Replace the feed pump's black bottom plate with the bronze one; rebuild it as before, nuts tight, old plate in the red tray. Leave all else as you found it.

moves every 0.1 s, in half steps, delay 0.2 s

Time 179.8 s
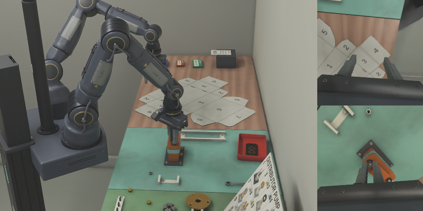C526 R508737651501600509434494575012e461619623 L489717748500600500401500510065e419630769

hold
R494498501499500502510
R494494501499500502508
hold
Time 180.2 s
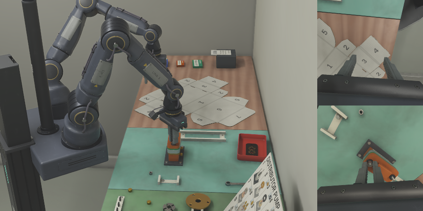C526 R508737651501600509439494579012e461619624 L489718748500600500401500510065e419630769

hold
hold
hold
R500498500
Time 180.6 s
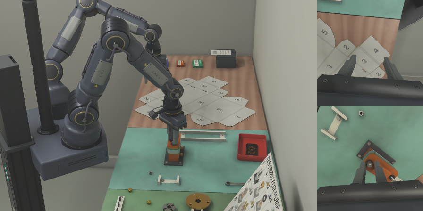C526 R507736651501600509439493579020e460618623 L489717748500600500401500510065e419630769

hold
hold
hold
R496482499500492497500
R493468497500478497503
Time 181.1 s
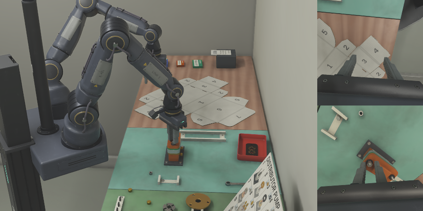C526 R507736651500600509439493579020e460618623 L489717748500600500401500510065e419630769

R477474484498444496500
R461490469497412495500
R452506461495394493500
R453516462496392492500
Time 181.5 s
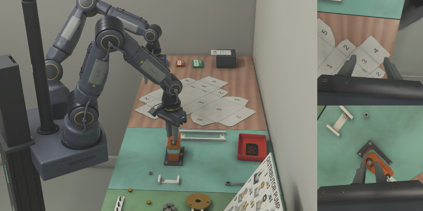C526 R504732648501600508419496558020e453616621 L489717748500600500401500510065e419630769

R453522462497392495500
R455526464497390495500
R458532466497388495500
R459538467497390495500
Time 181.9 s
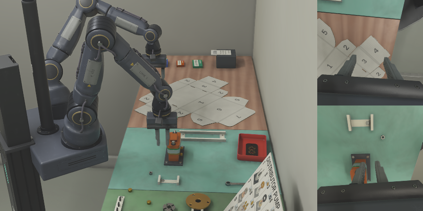C526 R495736640500600505401501483023e449616618 L489717748500600500401500510065e419630769

R464544471495390496500e520512485
R470546476495390496500
R477546481496388499500
R485538490496392499500
